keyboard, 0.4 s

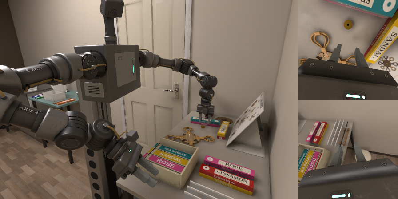R -1 374 405, 76 64 -15, -19 0 -98, 36. L 370 504 1045, 0 100 0, 90 0 -43, 42. Base. Camera 1423, -1 30 95, 100 4 0

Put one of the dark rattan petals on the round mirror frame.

L> d25 r7 w51 q42
